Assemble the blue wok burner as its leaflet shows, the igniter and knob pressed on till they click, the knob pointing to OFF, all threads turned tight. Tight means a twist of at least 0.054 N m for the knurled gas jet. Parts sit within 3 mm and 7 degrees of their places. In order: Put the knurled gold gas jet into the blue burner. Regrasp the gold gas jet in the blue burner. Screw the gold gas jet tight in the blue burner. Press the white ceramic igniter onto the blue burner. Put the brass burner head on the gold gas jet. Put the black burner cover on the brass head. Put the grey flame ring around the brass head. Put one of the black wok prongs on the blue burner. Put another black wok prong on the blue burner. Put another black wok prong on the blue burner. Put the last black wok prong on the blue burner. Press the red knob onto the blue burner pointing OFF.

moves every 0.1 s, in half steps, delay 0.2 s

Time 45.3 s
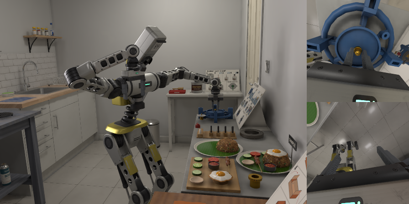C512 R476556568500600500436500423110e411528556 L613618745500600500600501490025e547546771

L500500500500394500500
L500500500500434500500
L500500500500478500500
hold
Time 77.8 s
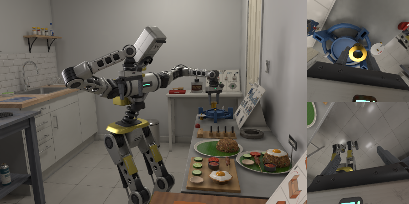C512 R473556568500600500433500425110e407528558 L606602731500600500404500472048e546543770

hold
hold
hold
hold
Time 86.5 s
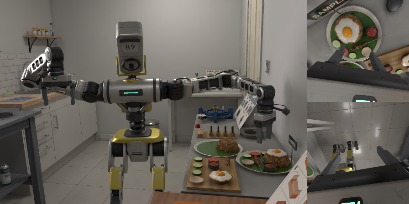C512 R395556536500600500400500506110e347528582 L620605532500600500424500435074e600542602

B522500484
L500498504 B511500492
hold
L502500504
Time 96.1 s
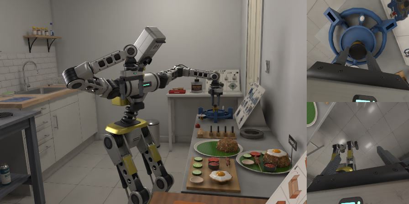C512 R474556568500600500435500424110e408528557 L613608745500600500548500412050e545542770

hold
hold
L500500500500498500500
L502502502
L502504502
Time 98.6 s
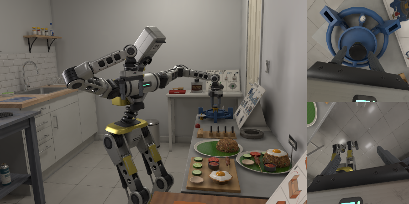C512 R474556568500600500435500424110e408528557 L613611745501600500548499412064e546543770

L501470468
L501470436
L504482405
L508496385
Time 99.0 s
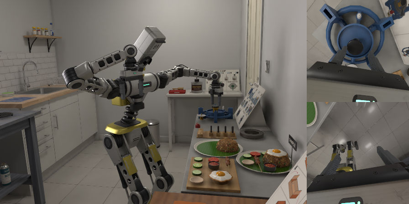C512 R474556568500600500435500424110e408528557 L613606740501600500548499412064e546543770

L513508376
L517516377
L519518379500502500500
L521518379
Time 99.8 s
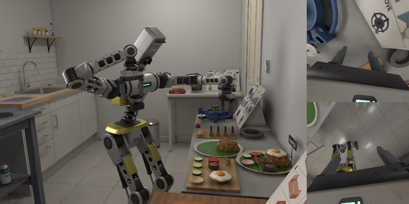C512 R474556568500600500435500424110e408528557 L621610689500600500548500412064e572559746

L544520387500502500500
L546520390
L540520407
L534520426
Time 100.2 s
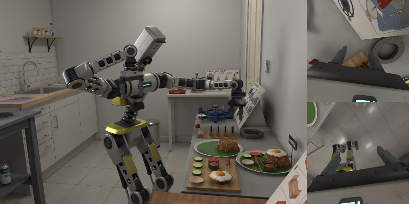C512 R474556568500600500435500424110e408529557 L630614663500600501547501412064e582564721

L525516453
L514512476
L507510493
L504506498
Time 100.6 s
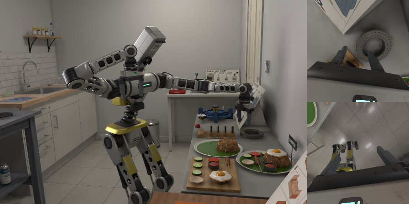C512 R474556568500600500435500424110e408528557 L636617649500600501547501412064e583565699

L502504500
hold
L502502502
hold
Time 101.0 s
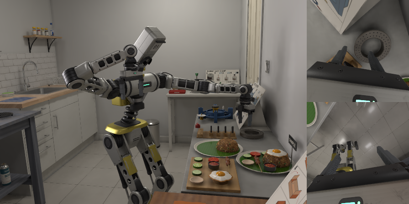C512 R474556568500600500435500424110e408529557 L636618648500600500547500412064e583565697

L500500500
hold
L500504500500500500482
L500524500
L502548500
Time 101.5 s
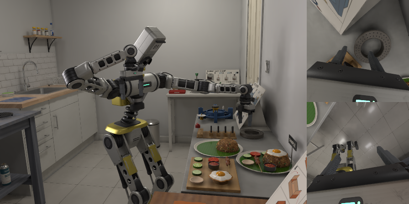C512 R474556568500600500435500424110e408529557 L637619648500600500547500412064e583565697

L502548500
L500536500
L500518500
hold
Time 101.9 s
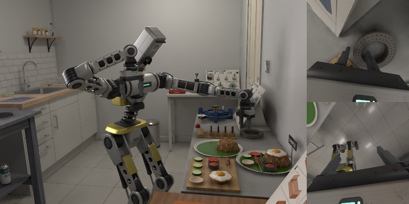C512 R474556568500600500435500424110e408529557 L637627648500600500547500412046e582568695

hold
L500500500500500500460
L500500500500500500460
L500500500500500500469
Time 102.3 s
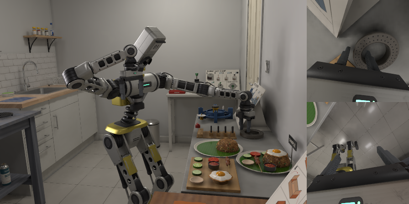C512 R474556568500600500435500424110e408529557 L637629648500600500547500412045e582569695

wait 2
L500488500
L498472500
L498452502e508476517
L494436505496500498500
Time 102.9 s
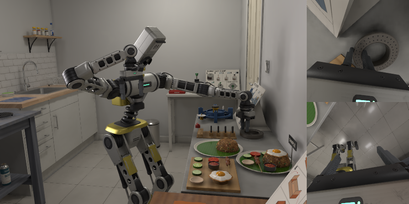C512 R474556568500600500435500424110e408529557 L637629649500600501547501412027e582569695

L491424511
L486418516
L484416520
L482414520
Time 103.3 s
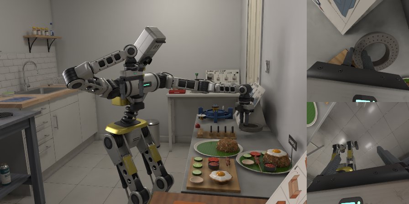C512 R474556568500600500435500424110e408528557 L636619650500600501547500412027e583564700

L479418524
L473424531
L467446548e497484563
L459470563e491492581
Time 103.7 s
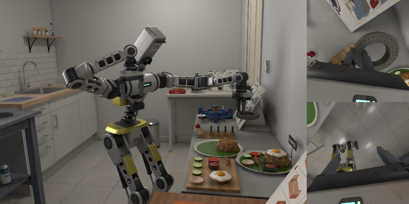C512 R474556568500600500435500424110e408528557 L632601654500600500547500412027e584559708

L453490571e483504588
L453496571e479502585
L458498573e471494588
L462500577
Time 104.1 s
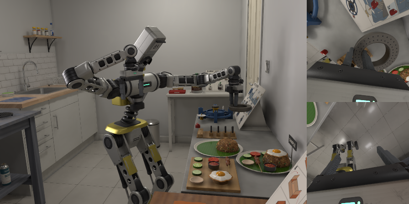C512 R474556568500600500435500424110e408528557 L624591666501600500547500412027e582557724

L466504580
L468506580
L470506580
L473506581
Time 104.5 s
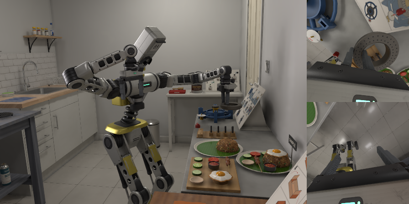C512 R474556568500600500435500424110e408528557 L614592684500600500547500412027e575556742

L479504583
L483504584
L485504584
L487504584
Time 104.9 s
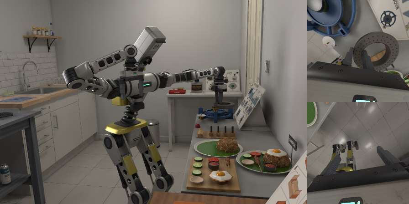C512 R474556568500600500435500424110e408528557 L608594702500600500547500412027e563551758

L489506584
L491506585
L497506585
L501506586500500498500e458490521
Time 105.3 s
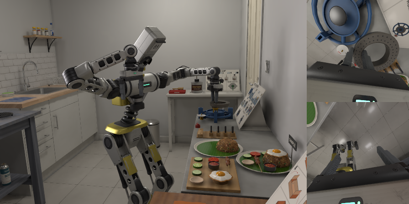C512 R474556568500600500435500424110e408528557 L605596721500600500547500411027e550545768

L505506586
L507506584
L507512582
L506520576
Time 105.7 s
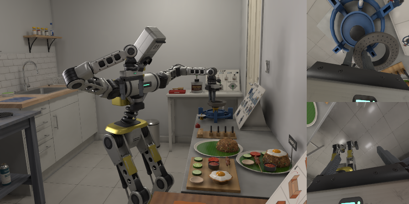C512 R474556568500600500435500424110e408529557 L605599740500600500546500411027e540542773

L504532554
L503544528
L501538510
L500526500
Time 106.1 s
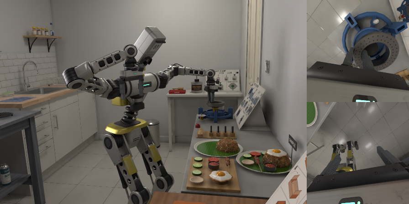C512 R474556568500600500435500424110e408529557 L606604756500600500547500412027e537541774

L500512498
L500504498
hold
L500498500
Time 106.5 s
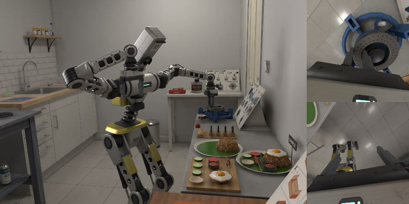C512 R474556568500600500435500424110e408529557 L606611757500600500547500412027e538541774

hold
hold
hold
hold
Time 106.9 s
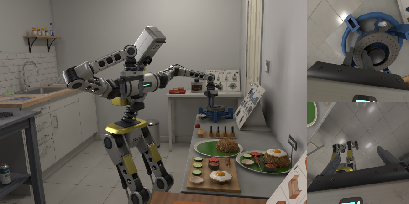C512 R474556568500600500435500424110e408529557 L606612757500600500547500412027e538541774

hold
L498494498
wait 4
L502498498
L502502498496498498500
L500506498
L500506500498500498500
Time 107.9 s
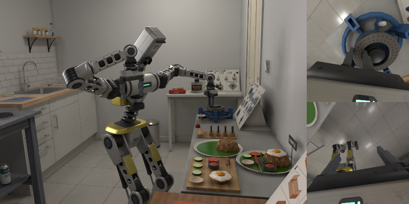C512 R474556568500600500435500424110e408529557 L606612757500600500547500412027e538541774

L500508500
L500508500
L500506498
L500506498
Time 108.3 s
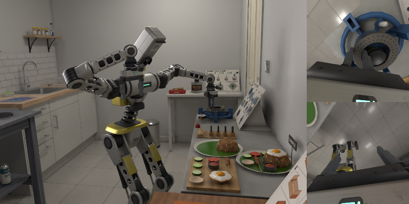C512 R474556568500600500435500424110e408529557 L607614757501600500547499412027e538542774

L500508498
L500506500
hold
L500498500
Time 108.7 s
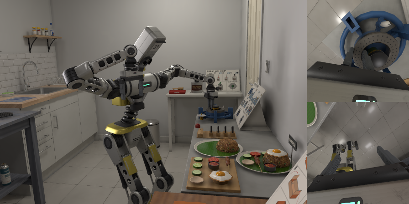C512 R474556568500600500435500424110e408529557 L607616757501600500547499412027e538542774

hold
hold
hold
hold
hold
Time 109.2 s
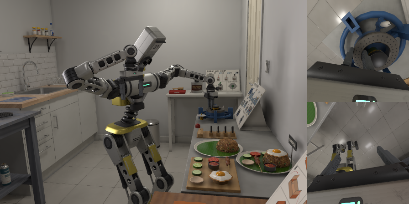C512 R474556568500600500435500424110e408529557 L607616757501600499547499412027e538542774

L500500500500500500510
L500500500500500500505
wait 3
L498478498
L498448498
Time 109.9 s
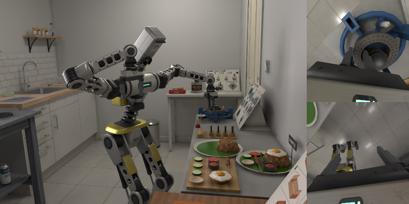C512 R474556568500600500435500424110e408529557 L607616757501600499547499412032e538542774

L495444474500514500500
L487460439500534500500
L482478407502552502500
L476490388502564502500
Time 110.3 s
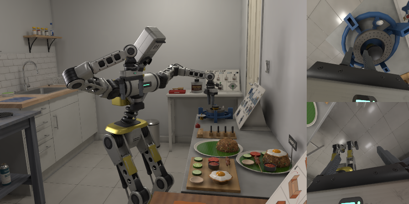C512 R474556568500600500435500424110e408529557 L606608755501600499543499410032e537541774

L475500380500570500500
L475506378500570500500
L474510376500570502500
L474512376500568502500
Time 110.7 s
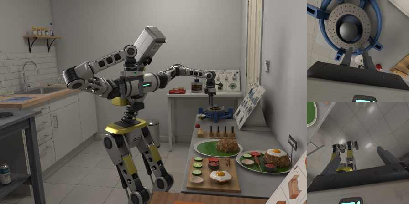C512 R474556568500600500435500424110e408529557 L601605732501600500499500400032e542542772

L475512378500568500500
L475512378500570500500
L475512378498570500500
L475510378498568500500
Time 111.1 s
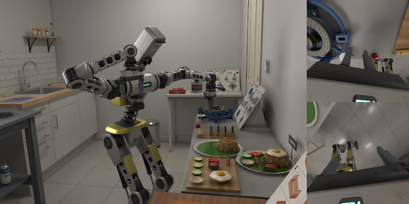C512 R474556568500600500435500424110e408529557 L596607705501600501448501414032e556548764

L475510378500568500500e569538410
L477510378500570500500
L477510378500570500500
L475512380500568500500
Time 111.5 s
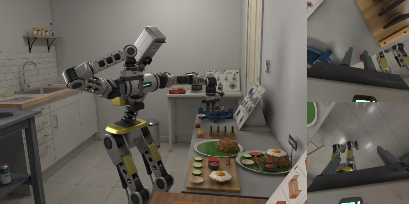C512 R474556568500600500435500424110e408529557 L590610678501600500412501453032e572558747

L476512394500560500500
L481512414500548500500
L488510441500534500500
L494510466498518500500
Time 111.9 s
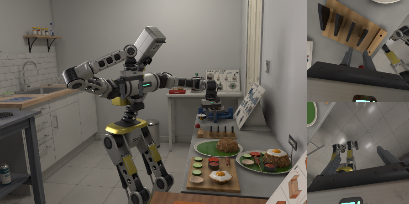C512 R474556568500600500435500424110e408529557 L585612652500600501400500502032e581564723

L498510486498508500500
L500508496
hold
hold
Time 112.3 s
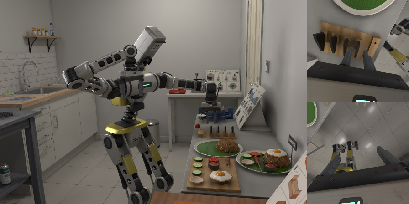C512 R474556568500600500435500424110e408529557 L584614643500600500402500519032e583566715

hold
L500500500
hold
L500502500
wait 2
L500526500500502500494
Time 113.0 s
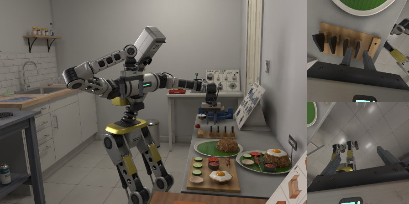C512 R474556568500600500435500424110e408529557 L584615643500600500402500520032e583567715

L500548500
L500548500
L500532500
L500516500
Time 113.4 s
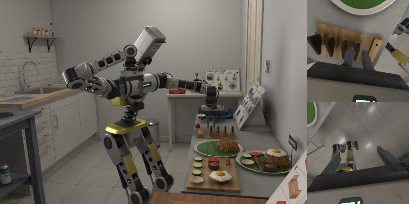C512 R474556568500600500435500424110e408529557 L584620643500600500402500520026e582569715

hold
hold
L500500500500500500474
hold
